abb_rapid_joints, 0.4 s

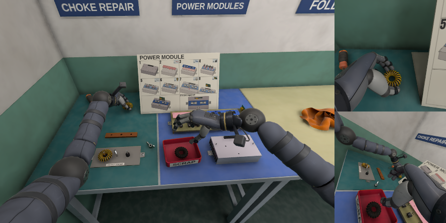R joints 46 40 -50 101 102 -46 -33, 518 -25 949, 1 55 -84, 34 79 52, 61, tips 16 9 124, 24 85 126, 7 84 126, -10 40 66, -21 39 59. L joints 49 12 -5 49 17 -47 37, 798 281 847, 34 -42 -84, -84 -53 -8, 47, tips 15 -8 124, 24 -68 125, 6 -73 125, -10 -42 57, -22 -41 52. Torso joints 667. Base. Camera 135 7 1386, 75 6 -66, 8 -100 0
T_ROB_R: MoveAbsJ [46.4,39.5,-49.6,100.8,101.5,-46.2,-33.3], vmax, fine, tool0;
T_ROB_R: g_MoveTo 60.6;
T_ROB_R: Set_thumb [15.6,8.8,124.4];
T_ROB_R: Set_index [23.6,84.5,125.6];
T_ROB_R: Set_middle [6.6,84.3,125.6];
T_ROB_R: Set_ring [-9.8,39.9,65.7];
T_ROB_R: Set_little [-21.1,39.0,59.5];
T_ROB_L: MoveAbsJ [49.4,12.0,-5.3,48.9,17.0,-47.1,36.5], vmax, fine, tool0;
T_ROB_L: g_MoveTo 47.3;
T_ROB_L: Set_thumb [15.1,-8.2,124.5];
T_ROB_L: Set_index [23.9,-68.3,124.9];
T_ROB_L: Set_middle [5.8,-72.8,125.2];
T_ROB_L: Set_ring [-9.8,-41.6,56.8];
T_ROB_L: Set_little [-21.8,-41.2,51.6];
Set_torso [666.7];
Set_base [0.0,0.0,0.0];

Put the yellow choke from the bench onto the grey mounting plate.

T_ROB_R: MoveAbsJ [46.4,39.6,-49.6,101.0,101.5,-46.1,-33.2], vmax, fine, tool0;
T_ROB_R: g_MoveTo 60.4;
T_ROB_R: Set_thumb [15.5,8.6,124.4];
T_ROB_R: Set_middle [6.6,85.0,125.7];
T_ROB_R: Set_ring [-9.8,39.9,65.8];
T_ROB_R: Set_little [-20.9,39.1,59.0];
T_ROB_L: MoveAbsJ [48.8,13.5,-4.9,58.6,18.8,-56.2,36.0], vmax, fine, tool0;
T_ROB_L: g_MoveTo 32.4;
T_ROB_L: Set_thumb [15.5,-31.3,121.7];
T_ROB_L: Set_index [22.4,-59.7,123.0];
T_ROB_L: Set_middle [5.9,-60.7,121.2];
T_ROB_L: Set_ring [-10.3,-42.1,56.3];
T_ROB_L: Set_little [-21.4,-41.2,51.6];
Set_base [0.1,0.0,0.0];
